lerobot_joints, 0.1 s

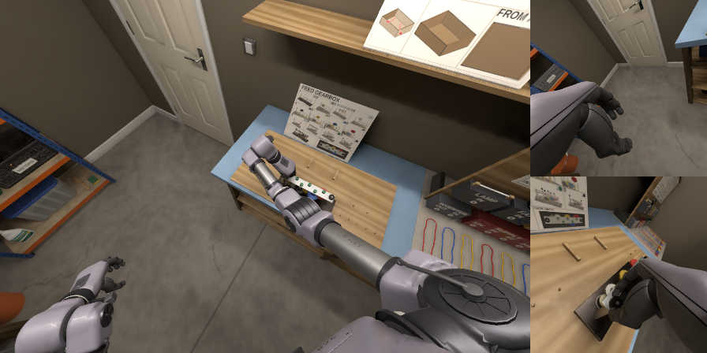R joints 40 -4 43 -29 -111 135, 533 -321 126, 1 0 -100, -70 -71 0, 18, tips 14 29 124, 22 62 125, 5 63 125, -12 43 55, -28 40 51. L joints -9 36 122 26 -72 19, 441 390 207, 0 0 -100, -100 0 0, 44, tips 15 -18 124, 23 -76 126, 5 -76 125, -13 -76 122, -34 -77 109. Torso joints 797. Base. Head -29 62. Camera 216 -31 871, 41 -23 -88, -49 -87 0
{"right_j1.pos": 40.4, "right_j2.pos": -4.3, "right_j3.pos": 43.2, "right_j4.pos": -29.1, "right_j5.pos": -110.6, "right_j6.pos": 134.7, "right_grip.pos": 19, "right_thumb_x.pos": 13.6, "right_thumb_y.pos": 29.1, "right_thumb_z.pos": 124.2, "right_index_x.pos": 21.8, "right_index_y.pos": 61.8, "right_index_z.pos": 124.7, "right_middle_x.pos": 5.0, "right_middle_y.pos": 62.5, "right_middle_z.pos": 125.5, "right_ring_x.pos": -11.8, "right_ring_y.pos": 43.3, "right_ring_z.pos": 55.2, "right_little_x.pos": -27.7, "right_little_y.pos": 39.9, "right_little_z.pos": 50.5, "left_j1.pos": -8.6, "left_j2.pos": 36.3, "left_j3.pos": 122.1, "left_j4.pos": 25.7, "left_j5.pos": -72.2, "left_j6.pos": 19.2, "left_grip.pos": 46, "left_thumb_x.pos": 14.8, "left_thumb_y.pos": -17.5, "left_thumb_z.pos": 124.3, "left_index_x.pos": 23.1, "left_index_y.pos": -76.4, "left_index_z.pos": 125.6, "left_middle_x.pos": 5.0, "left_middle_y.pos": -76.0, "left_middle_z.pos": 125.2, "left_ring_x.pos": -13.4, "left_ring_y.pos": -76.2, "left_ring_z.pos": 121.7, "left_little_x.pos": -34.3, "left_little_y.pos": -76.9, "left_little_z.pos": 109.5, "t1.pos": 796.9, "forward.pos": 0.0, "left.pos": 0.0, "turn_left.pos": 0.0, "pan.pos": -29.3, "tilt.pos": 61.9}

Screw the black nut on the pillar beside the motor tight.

{"right_j1.pos": 39.7, "right_j2.pos": -4.2, "right_j3.pos": 45.2, "right_j4.pos": -29.7, "right_j5.pos": -111.1, "right_j6.pos": 131.9, "right_grip.pos": 20, "right_thumb_x.pos": 13.5, "right_thumb_y.pos": 28.3, "right_thumb_z.pos": 124.1, "right_index_x.pos": 21.8, "right_index_y.pos": 62.7, "right_index_z.pos": 124.7, "right_middle_x.pos": 5.0, "right_middle_y.pos": 63.5, "right_middle_z.pos": 125.5, "right_ring_x.pos": -11.7, "right_ring_y.pos": 43.3, "right_ring_z.pos": 55.2, "right_little_x.pos": -27.4, "right_little_y.pos": 39.5, "right_little_z.pos": 50.9, "left_j1.pos": -8.6, "left_j2.pos": 36.2, "left_j3.pos": 122.0, "left_j4.pos": 25.6, "left_j5.pos": -72.2, "left_j6.pos": 19.2, "left_grip.pos": 46, "left_thumb_x.pos": 14.4, "left_thumb_y.pos": -16.9, "left_thumb_z.pos": 124.1, "left_index_x.pos": 23.5, "left_index_y.pos": -76.4, "left_index_z.pos": 125.7, "left_middle_x.pos": 5.0, "left_middle_y.pos": -76.0, "left_middle_z.pos": 125.2, "left_ring_x.pos": -13.6, "left_ring_y.pos": -76.0, "left_ring_z.pos": 121.7, "left_little_x.pos": -34.7, "left_little_y.pos": -76.6, "left_little_z.pos": 109.5, "t1.pos": 796.9, "forward.pos": 0.0, "left.pos": 0.0, "turn_left.pos": 0.0, "pan.pos": -29.2, "tilt.pos": 61.8}
